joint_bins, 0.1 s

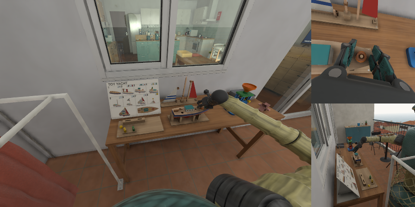R joints 131 111 57 129 52 76 50, 551 -650 121, 59 -31 -75, -47 -88 0, 46. Torso joints 525. Camera 128 -39 620, 72 -35 -60, -43 -90 0

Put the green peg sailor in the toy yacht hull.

129 127 131 128 131 131 127 104 128
